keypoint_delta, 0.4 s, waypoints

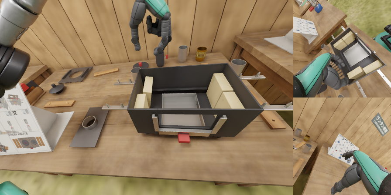R 514 77 48, 13 89 44, 28 -46 84, 96, tips 16 -13 123, 24 106 124, 6 106 126, -10 40 66, -21 39 59. L -14 118 300, -28 96 3, -95 -29 9, 37, tips 14 -20 124, 23 -72 125, 6 -72 125, -10 -41 66, -21 -39 60. Base. Head 20 23. Camera 390, -11 72 68, 99 15 0

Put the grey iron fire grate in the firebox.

R499500500t500500499i500500500m500500500r500500500l500500500 L432549636545518471538498503t500500500l500500500 B500500500
